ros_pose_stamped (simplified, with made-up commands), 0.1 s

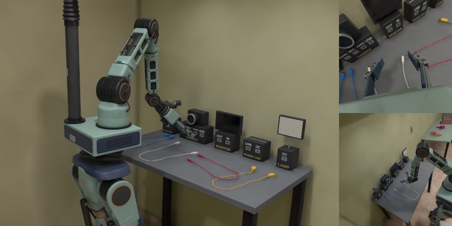R 537 90 120, 69 -20 -69, -27 -96 0, 83. Base. Camera -739 -1266 687, 63 74 -24, 77 -64 3
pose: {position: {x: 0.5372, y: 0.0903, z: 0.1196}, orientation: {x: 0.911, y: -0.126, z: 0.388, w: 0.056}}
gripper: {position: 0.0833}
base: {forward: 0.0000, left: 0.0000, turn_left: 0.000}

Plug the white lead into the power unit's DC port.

pose: {position: {x: 0.5466, y: 0.0716, z: 0.0864}, orientation: {x: 0.908, y: -0.176, z: 0.372, w: 0.073}}
gripper: {position: 0.0507}
base: {forward: -0.0002, left: -0.0001, turn_left: 0.000}
